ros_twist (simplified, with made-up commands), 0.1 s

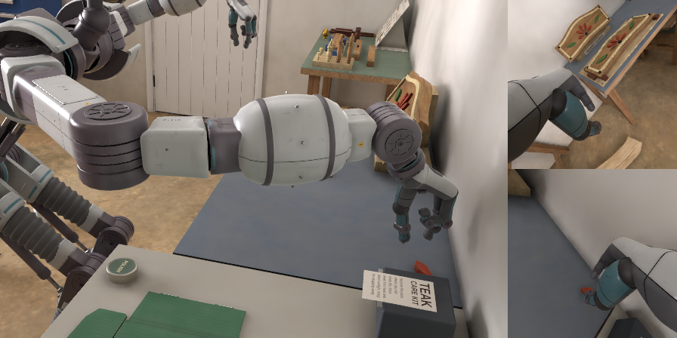R 958 -392 81, -1 1 -100, 93 36 0, 16, tips 21 33 153, 23 84 155, 9 54 93. L 454 681 176, 1 0 -100, -86 51 0, 13, tips 21 -34 153, 23 -81 155, 9 -54 93. Camera 721 -1272 609, -9 89 -44, 99 12 6

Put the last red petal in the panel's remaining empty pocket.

right_twist: {linear: {x: 0.022, y: -0.069, z: -0.061}, angular: {x: 0.00, y: 0.00, z: 0.00}}
right_gripper: {position: 0.016}
right_thumb: {thumb_x: 0.000, thumb_y: 0.000, thumb_z: 0.000}
right_index: {index_x: 0.000, index_y: 0.000, index_z: 0.000}
right_middle: {middle_x: 0.000, middle_y: 0.000, middle_z: 0.000}
left_twist: {linear: {x: 0.001, y: -0.001, z: 0.000}, angular: {x: 0.00, y: 0.00, z: 0.00}}
left_gripper: {position: 0.013}
left_thumb: {thumb_x: 0.000, thumb_y: 0.000, thumb_z: 0.000}
left_index: {index_x: 0.000, index_y: 0.000, index_z: 0.000}
left_middle: {middle_x: 0.000, middle_y: 0.000, middle_z: 0.000}
